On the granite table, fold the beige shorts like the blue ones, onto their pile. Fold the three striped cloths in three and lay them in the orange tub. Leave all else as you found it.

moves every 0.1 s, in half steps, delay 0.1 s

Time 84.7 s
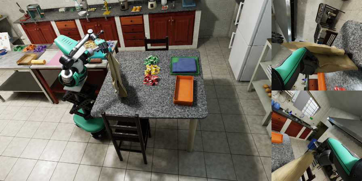C543 R412693594531588465559453434000t516546621i516563626m503558624r488554622l472556609e327692570 L406746639555579473515522596000t508450619i517442625m502440626r488448622l473446610e369753745

R492502487500490500500e501514462 L512456543492506512500i502522491
R491502488500490500500e498514465 L513456541492506512500
R489502488500490500500e497514467 L513454541493506513500
R489504490502490501500e499516468 L512454538493508513500t510475486m502514494r500501500
R489502490500490500500e498516470 L513452536493508513500
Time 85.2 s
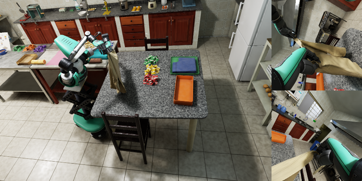C543 R410694591534588468565453440000t516546621i516563626m503558624r488554622l472556609e327695561 L409735649544583465518530594000t510450619i523445625m503440626r488448622l473446610e367753748

R491504490500490500500e498516470 L513450534493506513500l500501500
R491504490500490500500e500516470 L513450534493506513500t509475485
R491502490500490500500e500518470 L512446532493506513500
R488504492500488500500e499518472 L511448529493506513500
R491506490501488498500e498520470 L511446529493504513500l500504499
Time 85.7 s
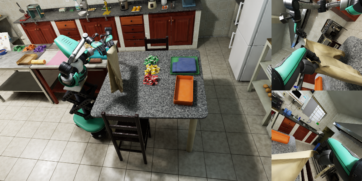C543 R407696589537588471570453446000t517546621i516562626m503558624r488554622l472556609e327700553 L412722658532584457520538590000t510450620i523445625m503440627r488448622l473445610e368750746

R491506488499488497500e498522470 L511446527495504513500
R491506490499488497500e498522470 L510444527495504513500l499505498
R491508490499490497500e497522471 L510444525495504513500
R491506488499490497500r500499500e495520473 L513440524493502513500r500501499
R491510488498490499500 L513444524493500513500
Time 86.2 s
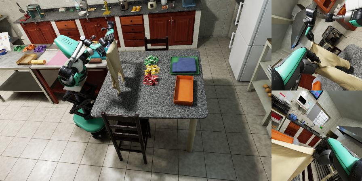C543 R406698587542587475575451455000t523548621i516561625m504554623r488554622l472556609e326705546 L414708663519586452521544587000t510450620i523445625m503440627r487448622l476442610e372742739

R491508488500492500500t497525485 L512452521494500511500l497507498
R493506489500496500500 L508464518495498507500
R497502490500498500500l500499500 L506478513496496505500
Ll497508498
Ri504477491
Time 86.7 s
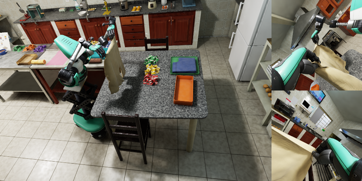C543 R404699587545587478577450461000t527551619i516561625m504551621r488553622l472555609e325708542 L415700665511585449520548585000t510450620i523445625m503440627r487446622l476440611e374735733

L503496510498494499500
Ll496508498
hold
hold
hold
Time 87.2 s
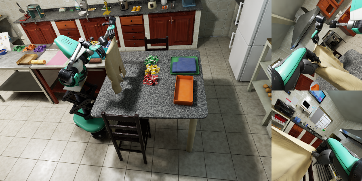C543 R404699587545587478578450461000t528551619i517561625m504551621r488553622l472555609e325708542 L415699665512585449520548585000t510450620i523445625m503440627r487446622l476439610e374735732

hold
hold
hold
hold
hold
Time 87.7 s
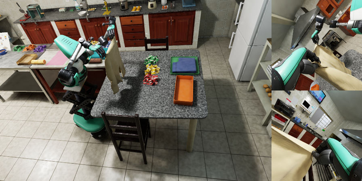C543 R404699587545587478578450461000t528551619i517561625m504551621r488553622l472555609e325708542 L415699665512585449520548585000t510450620i523445625m503440627r487446622l476439610e374735732

hold
hold
hold
hold
hold
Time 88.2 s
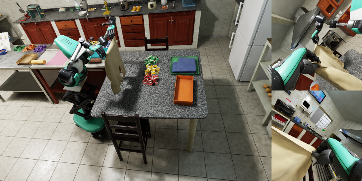C543 R404699587545587478578450461000t528551619i517561625m504551621r488553622l472555609e325708542 L415699665512585449520548585000t510450620i523445625m503440627r487446622l476439610e374735732

hold
hold
hold
hold
hold
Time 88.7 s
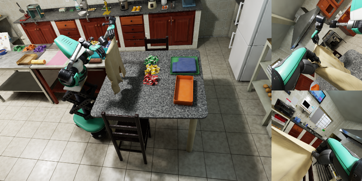C543 R404699587545587478578450461000t528551619i517561625m504551621r488553622l472555609e325708542 L415699665512585449520548585000t510450620i523445625m503440627r487446622l476439610e374735732

hold
hold
hold
hold
hold
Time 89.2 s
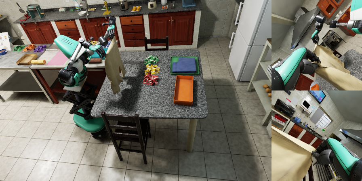C543 R404699587545587478578450461000t528551619i517561625m504551621r488553622l472555609e325708542 L415699665512585449520548585000t510450620i523445625m503440627r487446622l476439610e374735732

hold
hold
hold
hold
hold
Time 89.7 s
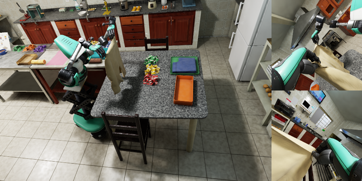C543 R404699587545587478578450461000t528551619i517561625m504551621r488553622l472555609e325708542 L415699665512585449520548585000t510450620i523445625m503440627r487446622l476439610e374735732

hold
hold
hold
hold
R500500500 L501498498
R501500509 L501498492
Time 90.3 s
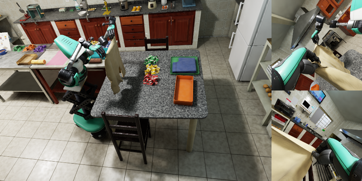C543 R404699587545587478578450461000t528551619i517561625m504551621r488553622l472555609e325708542 L415699665512585449520548585000t510450620i523445625m503440627r487446622l476439610e374735732

L500498494
R499500502
hold
hold
hold
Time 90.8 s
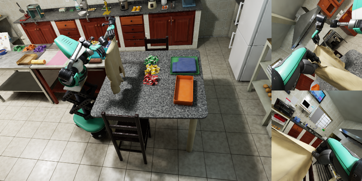C543 R405699589544587477577450461000t527551619i516561625m504551621r488553622l472555609e326707543 L415699664512585449519549585000t510450620i523445625m503440627r487448622l477444609e374735732

hold
B499499500
B492496500
L500498500 B481491500
B469485499
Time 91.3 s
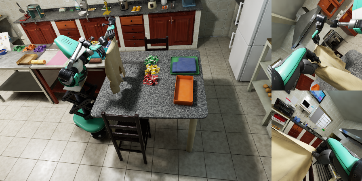C543 R405700588544587477577450461000t527551619i516561625m504551621r488553622l472555609e325707542 L415700664512585449519549585000t510450620i523445625m503440627r487448622l477444609e373736732

B459479499
B451475499
B446473499
B446473498
B449475499
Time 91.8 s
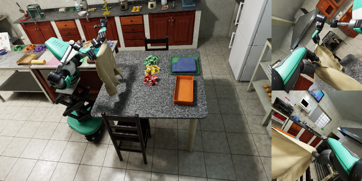C543 R381699580544587477577450460000t527551619i516561625m504551621r488553622l472555609e302707534 L392699655512585449519549585000t510450620i523445625m503440627r487448622l477444609e350735724

B456478499
B465482499
B476488499
B488494500
hold
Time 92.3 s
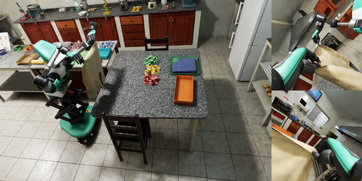C543 R357699571545587477577450460000t527551619i516561625m504551621r488553622l472555609e279707526 L368699646512585449520548585000t510450620i523445625m503440627r487448622l477444609e329735715

hold
L507502505
hold
hold
hold
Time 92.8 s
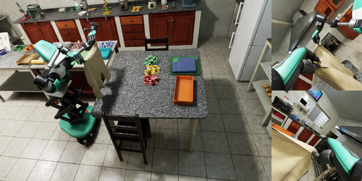C543 R358699571544587477577450460000t527551619i516561625m504551621r488553622l472555609e279707526 L369700646512585449519549585000t510450620i523445625m503440627r487448622l477444609e328736715

hold
hold
R500498500500500500500 L500500500500500500500
hold
hold
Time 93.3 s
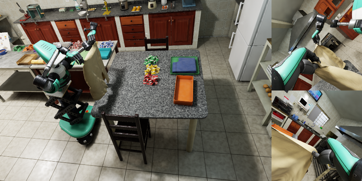C543 R358699571544587477577450460000t527551619i516561625m504551621r488553622l472555609e278707526 L369699646512585449520549585000t510450620i523445625m503440627r487448622l477444609e328735715

L499498502
hold
hold
hold
hold
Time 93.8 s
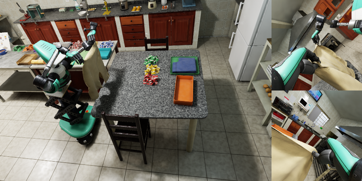C543 R358699571544587477577450460000t527551619i516561625m504551621r488553622l472555609e278707526 L369699646511585449520549585000t510450620i523445625m503440627r487448622l477444609e328735715

hold
hold
hold
hold
hold
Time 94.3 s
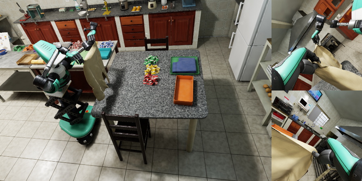C543 R358699571544587477577450460000t527551619i516561625m504551621r488553622l472555609e278707526 L368699646511585449520549585000t510450620i523445625m503440627r487448622l477444609e328735715

hold
hold
hold
hold
hold
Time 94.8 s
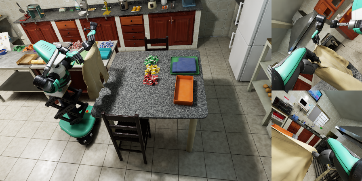C543 R358699571544587477577450460000t527551619i516561625m504551621r488553622l472555609e278707526 L368699646511585449520549585000t510450620i523445625m503440627r487448622l477444609e328735715

hold
hold
hold
hold
hold
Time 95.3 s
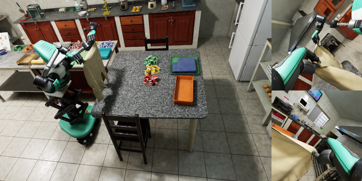C543 R358699571544587477577450460000t527551619i516561625m504551621r488553622l472555609e278707526 L368699646511585449520549585000t510450620i523445625m503440627r487448622l477444609e328735715

hold
hold
hold
hold
hold
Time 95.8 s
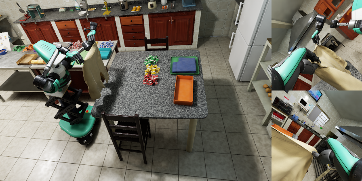C543 R358699571544587477577450460000t527551619i516561625m504551621r488553622l472555609e278707526 L368699646511585449520549585000t510450620i523445625m503440627r487448622l477444609e328735715

hold
hold
hold
hold
hold
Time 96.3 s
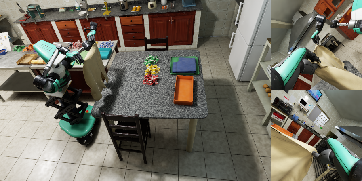C543 R358699571544587477577450460000t527551619i516561625m504551621r488553622l472555609e278707526 L368699646511585449520549585000t510450620i523445625m503440627r487448622l477444609e328735715

hold
hold
hold
hold
hold
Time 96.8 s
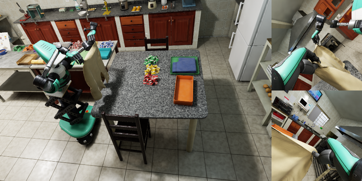C543 R358699571544587477577450460000t527551619i516561625m504551621r488553622l472555609e278707526 L368699646511585449520549585000t510450620i523445625m503440627r487448622l477444609e328735715

hold
hold
hold
hold
hold
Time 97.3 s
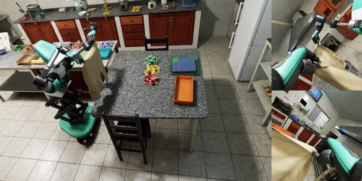C543 R358699571544587477577450460000t527551619i516561625m504551621r488553622l472555609e278707526 L368699646511585449520549585000t510450620i523445625m503440627r487448622l477444609e328735715

hold
R498500499 L499500502
R491506501 L493506502
R484514503 L484514503
R475526504501502503500 L473524503
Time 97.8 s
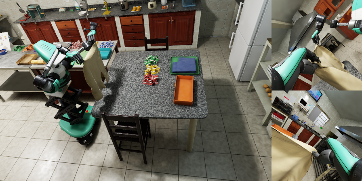C543 R357700571544587477577450460000t527551619i516561625m504551621r488553622l472555609e278708526 L368700646511585449520549585000t510450620i523445625m503440627r487448622l477444609e328736715

R471534504 L467534503499496497500
R473542505503502503500 L470542502
R480544503 L476546502500496500500
R491548501502500505500 L489548500500496500500
R505548498502500505500e500512489 L503548499500496500500
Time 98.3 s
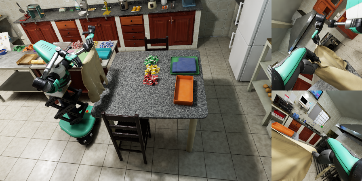C543 R351709573543588478578452459000t527551619i516561625m504551621r488553622l472555609e277711522 L361709647513585449519549585000t510450620i523445625m503440627r487448622l477445609e325745724

R520544497502500505500 L518546496502496501500
R529538496502500505500 L531542496503496499500e498512506
R537536492502502505500 L538538494503496499500
R541534493503502503500 L540534495
R543530494503500503500 L542532496502496501500
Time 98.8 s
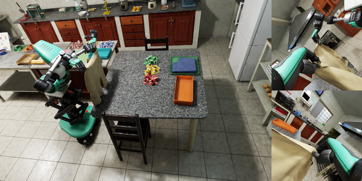C543 R356720572538590480580456458000t527551619i516561625m504551621r488553622l472555609e279714520 L366720646515586450517547587000t510450620i523445625m503440627r487448622l477445609e324750727

R543530494 L542530496
R541530493501500503500 L540530495501496498500
R538534494501500503500 L538532494503496499500
R538534494e513508500 L537534496503494499500
R539534493502500501500e512508502 L537534496
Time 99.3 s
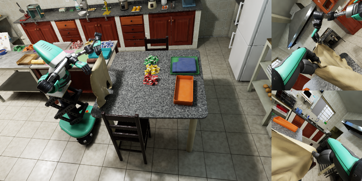C543 R367729571536592481581460457000t527551619i516561625m504551621r488553622l472555609e284717521 L377729644516586452515546588000t510450620i523445625m503440627r487448622l477445609e326753724

R537534492 L537534496501496498500
R538536494501498503500 L537536496503494499500
R539534493 L539534497503494497500
R539534493 L537534496
R538534494502500501500 L538534494501494498500e505504491
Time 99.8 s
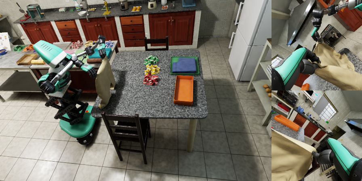C543 R377738569534592482582462458000t527551619i516561625m504551621r488553622l472555609e288720522 L387738643518587455512544589000t510450620i523445625m503440627r487448622l477444609e328756721

R538534494 L539532497501494498500
R539534493 L539532497501494498500
R539534493500498500500 L539534497503494499500
R539534493501498503500 L540532495503494497500
R539534493e517508510 L540532495
